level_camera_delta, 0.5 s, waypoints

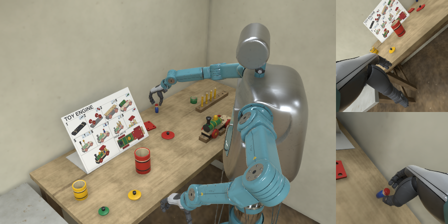R -80 1022 1749, 0 100 0, -87 0 50, 36, tips 15 22 125, 21 72 126, 4 73 125. L 28 984 835, -1 100 0, 76 1 -65, 96, tips 15 12 123, 21 -106 124, 4 -106 125. Base. Camera 1092, 0 53 85, 100 1 0

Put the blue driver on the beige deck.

R500536500500500500501t500500500i500500500m500500500 L500500500
